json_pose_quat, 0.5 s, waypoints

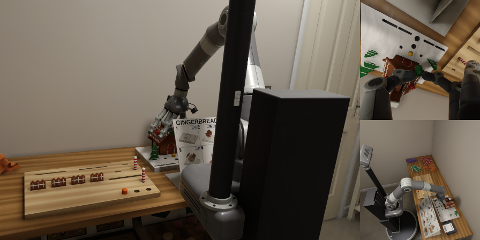R 651 24 167, 13 11 -99, -50 87 3, 12, tips 0 -21 158, 30 115 165, 0 14 160, -30 110 168. Base. Camera -630 497 594, 90 -36 -26, -35 -93 7
{"arm": {"position": [0.651, 0.024, 0.167], "rotation": [0.077, -0.255, 0.963, 0.036], "gripper": 0.012, "thumb": [0.000, -0.021, 0.158], "index": [0.030, 0.115, 0.165], "middle": [0.000, 0.014, 0.160], "ring": [-0.030, 0.110, 0.168]}, "base": [0.000, 0.000, 0.000]}

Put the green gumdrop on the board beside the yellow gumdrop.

{"arm": {"position": [0.645, -0.003, 0.074], "rotation": [0.077, -0.276, 0.957, 0.038], "gripper": 0.000, "thumb": [0.000, -0.020, 0.157], "index": [0.030, 0.116, 0.164], "middle": [0.000, 0.012, 0.158], "ring": [-0.030, 0.111, 0.168]}}
